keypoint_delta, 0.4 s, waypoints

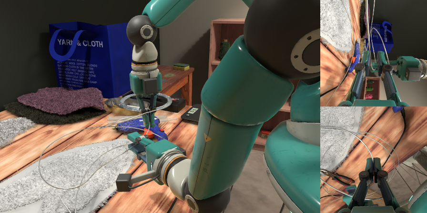R -37 299 642, 3 100 -2, 94 -2 34, 0. L -64 302 535, -57 5 82, -3 -100 5, 14. Camera 446, -1 37 93, 100 2 0

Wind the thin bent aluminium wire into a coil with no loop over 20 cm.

R511502508504499499496499495 L493502483494497496494497496
